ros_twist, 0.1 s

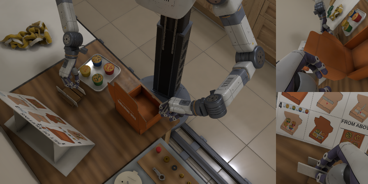R 451 -252 874, 10 41 -91, 98 -22 0, 0, tips 15 40 124, 23 53 125, 6 53 125, -10 40 60, -21 40 54. L 444 235 999, 35 -30 -89, 6 95 -30, 24, tips 15 -27 125, 24 -66 125, 6 -66 125, -10 -40 66, -22 -39 60. Base. Camera 1037 437 2164, -46 -27 -85, -50 87 0

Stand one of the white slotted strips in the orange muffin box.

right_twist: {linear: {x: -0.154, y: 0.148, z: 0.051}, angular: {x: -0.01, y: 0.00, z: -0.06}}
right_gripper: {position: 0.000}
right_thumb: {thumb_x: 0.000, thumb_y: 0.000, thumb_z: 0.000}
right_index: {index_x: 0.000, index_y: 0.000, index_z: 0.000}
right_middle: {middle_x: 0.000, middle_y: 0.000, middle_z: 0.000}
right_ring: {ring_x: 0.000, ring_y: 0.000, ring_z: 0.000}
right_little: {little_x: -0.001, little_y: 0.007, little_z: -0.011}
left_twist: {linear: {x: 0.000, y: 0.000, z: 0.000}, angular: {x: 0.00, y: 0.00, z: 0.00}}
left_gripper: {position: 0.024}
left_thumb: {thumb_x: 0.000, thumb_y: 0.000, thumb_z: 0.000}
left_index: {index_x: 0.000, index_y: 0.000, index_z: 0.000}
left_middle: {middle_x: 0.000, middle_y: 0.000, middle_z: 0.000}
left_ring: {ring_x: 0.000, ring_y: 0.000, ring_z: 0.000}
left_little: {little_x: 0.000, little_y: 0.000, little_z: 0.000}
cmd_vel: {linear: {x: 0.000, y: 0.000}, angular: {z: 0.00}}
